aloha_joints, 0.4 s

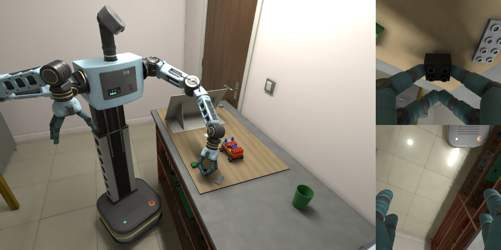R joints 155 79 -129 123 -67 105 133, 350 -322 1253, 0 0 -100, 0 100 0, 112, tips 19 -66 131, 19 66 131, -19 66 131, -19 -66 131. L joints 79 23 -113 48 -56 51 26, 610 152 925, 10 -36 -93, 97 25 0, 25, tips 18 20 130, 19 -22 131, -19 -5 127, -19 6 127. Torso joints 838. Base. Camera 1088 -484 1702, -59 61 -53, 70 71 4
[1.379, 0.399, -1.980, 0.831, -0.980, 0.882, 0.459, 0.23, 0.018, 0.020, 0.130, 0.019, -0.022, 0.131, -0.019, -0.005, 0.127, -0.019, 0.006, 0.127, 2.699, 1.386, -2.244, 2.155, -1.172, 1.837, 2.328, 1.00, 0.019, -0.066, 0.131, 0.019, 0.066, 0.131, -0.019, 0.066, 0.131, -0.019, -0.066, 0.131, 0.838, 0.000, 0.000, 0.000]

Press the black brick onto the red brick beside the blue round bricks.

[1.546, 0.674, -2.075, 1.148, -1.058, 0.794, 0.775, 0.09, 0.019, -0.006, 0.118, 0.019, 0.017, 0.110, -0.019, 0.020, 0.110, -0.019, -0.017, 0.112, 2.699, 1.386, -2.244, 2.156, -1.172, 1.837, 2.329, 1.00, 0.019, -0.066, 0.131, 0.019, 0.066, 0.131, -0.019, 0.066, 0.131, -0.019, -0.066, 0.131, 0.838, 0.000, 0.000, 0.000]
